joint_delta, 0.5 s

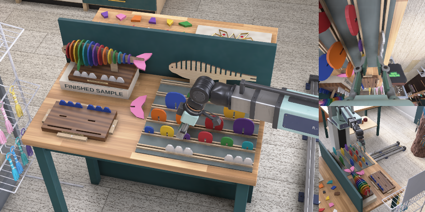R joints 9 88 55 48 3 -70 -10, 676 -90 84, 31 1 -95, 0 100 1, 26. Torso joints 654. Base. Camera 416 1062 1384, 20 -68 -70, -97 -25 -4

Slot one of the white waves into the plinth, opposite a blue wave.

R481491499499494510520500 B500500500
